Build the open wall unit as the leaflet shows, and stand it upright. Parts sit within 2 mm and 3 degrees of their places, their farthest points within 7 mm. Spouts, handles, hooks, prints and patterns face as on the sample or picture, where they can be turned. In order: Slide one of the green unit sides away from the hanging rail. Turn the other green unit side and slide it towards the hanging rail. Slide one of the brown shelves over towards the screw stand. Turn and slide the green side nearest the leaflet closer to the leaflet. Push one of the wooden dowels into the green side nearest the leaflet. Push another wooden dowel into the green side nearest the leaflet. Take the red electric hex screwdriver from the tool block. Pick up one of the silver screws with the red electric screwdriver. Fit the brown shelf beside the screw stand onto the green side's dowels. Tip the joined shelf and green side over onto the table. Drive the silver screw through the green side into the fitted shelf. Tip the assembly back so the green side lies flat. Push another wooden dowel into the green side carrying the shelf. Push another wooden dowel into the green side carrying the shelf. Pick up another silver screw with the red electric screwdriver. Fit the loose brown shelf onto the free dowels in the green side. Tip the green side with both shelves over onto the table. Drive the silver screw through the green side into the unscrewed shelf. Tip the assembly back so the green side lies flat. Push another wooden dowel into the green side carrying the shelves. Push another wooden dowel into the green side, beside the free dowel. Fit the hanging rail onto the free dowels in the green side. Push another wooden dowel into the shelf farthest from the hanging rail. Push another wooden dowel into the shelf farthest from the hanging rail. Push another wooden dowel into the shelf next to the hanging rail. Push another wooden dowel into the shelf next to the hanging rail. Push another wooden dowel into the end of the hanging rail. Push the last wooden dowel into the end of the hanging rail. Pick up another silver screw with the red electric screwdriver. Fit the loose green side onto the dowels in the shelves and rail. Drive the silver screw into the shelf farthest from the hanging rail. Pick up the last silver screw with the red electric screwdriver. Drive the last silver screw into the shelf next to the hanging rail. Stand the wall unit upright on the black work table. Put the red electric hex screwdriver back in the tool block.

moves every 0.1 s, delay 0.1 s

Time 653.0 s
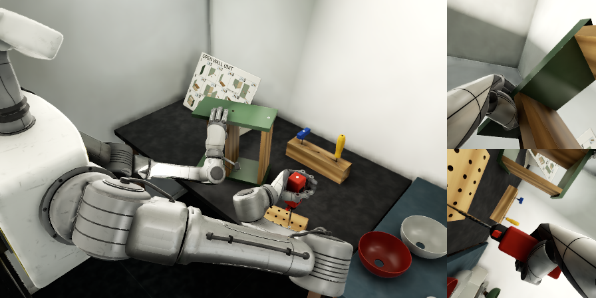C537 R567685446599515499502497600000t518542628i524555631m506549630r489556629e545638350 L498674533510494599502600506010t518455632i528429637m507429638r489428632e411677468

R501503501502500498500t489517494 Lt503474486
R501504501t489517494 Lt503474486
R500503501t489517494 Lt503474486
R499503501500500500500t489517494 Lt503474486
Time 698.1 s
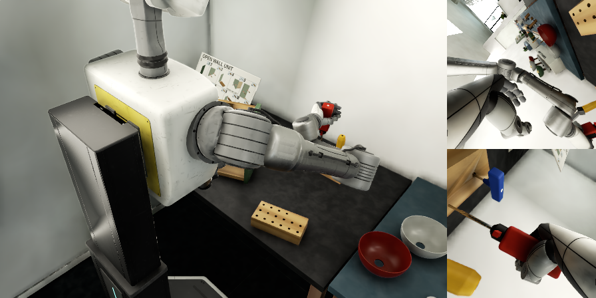C537 R610680548595514528472496596000t518543628i524557632m506550630r489557629e586647428 L534667478573487567435515574044t514479634i525419636m506419635r489418631e407694502

R499506495t501517494
R499505497t501518494
R501502501t501518494r500499500
R501501503t501517494i498490496
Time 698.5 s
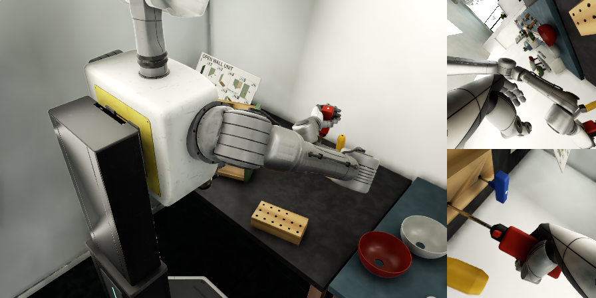C537 R611683547595514528472496596000t518543629i524557632m506550630r489556629e586648427 L534667478573487567435515574044t514479634i525419636m506419635r489418631e407694502

R500500502t501517494
R500500501t501517494
R500500500t501517494r500498499
R499501499t501517495
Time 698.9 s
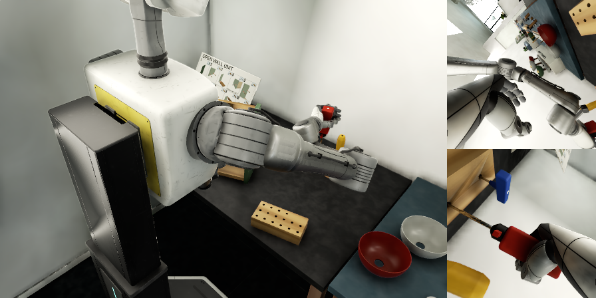C537 R611684548595514528472496596000t518543628i524557631m506550630r488557629e585649429 L534667478573487567435515574044t514479634i525419636m506419635r489418631e407694502

R499503499t501517495
R499505499t501517494r500499500
R498507499t501518494
Rt501518494
